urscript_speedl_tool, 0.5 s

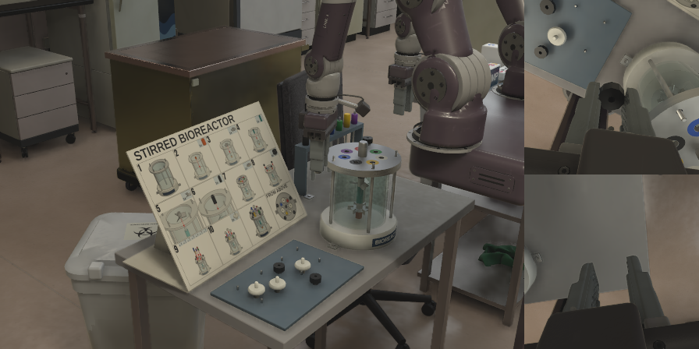R 383 549 1718, 0 100 0, 65 0 76, 30. L 127 556 1347, -1 100 1, 36 0 93, 24. Base. Camera 782, 0 40 92, 100 0 0

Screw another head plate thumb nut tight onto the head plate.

speedl(in_tool([0.000, 0.000, 0.000, 0.00, 0.00, 0.00]), a=5) # right
rq_move(173) # right
speedl(in_tool([-0.127, 0.128, -0.058, -0.01, 0.00, -1.85]), a=5) # left
rq_move(255) # left
set_base([0.000, 0.000, 0.000])
